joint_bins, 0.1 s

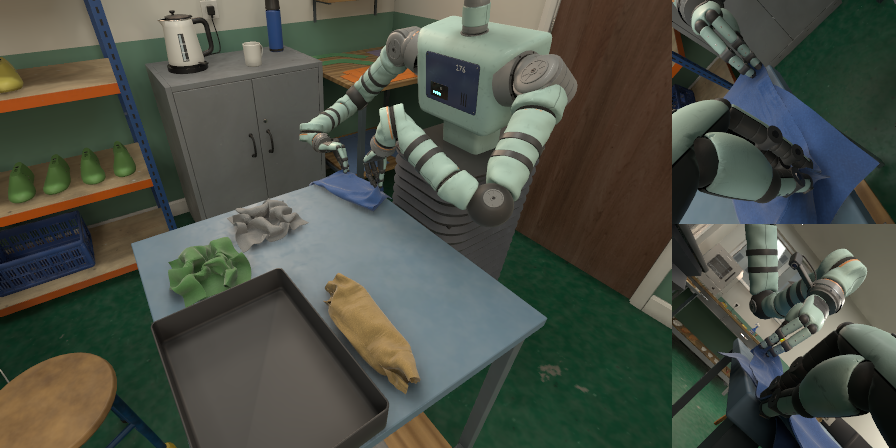R joints 9 47 -18 106 148 -74 -70, 349 -150 10, 0 72 -69, 0 69 72, 0, tips 12 35 106, 17 41 105, 5 44 107. L joints 54 30 -50 122 94 -110 38, 350 12 41, -3 24 -97, -13 96 24, 0, tips 16 -34 106, 23 -42 105, 7 -41 106. Torso joints 202. Base. Camera 912 711 576, -42 -68 -60, -85 53 -1

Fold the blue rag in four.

128 128 128 128 128 128 128 0 128 128 128 128 128 128 128 128 128 128 128 128 128 128 128 128 0 128 128 128 128 128 128 128 128 128 128 128 128 128
